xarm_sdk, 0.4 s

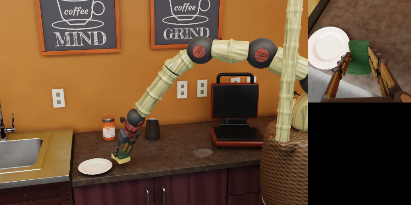R 599 633 960, 55 15 -82, 27 -96 0, 49. Camera -874 947 1664, 91 -30 -29, -32 -95 -2
arm.set_servo_cartesian([598.5, 632.8, 959.7, 179.7, -34.4, 15.9])
arm.set_gripper_position(317)

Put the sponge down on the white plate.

arm.set_servo_cartesian([613.8, 731.6, 957.9, 180.0, -34.8, 24.7])
arm.set_gripper_position(308)
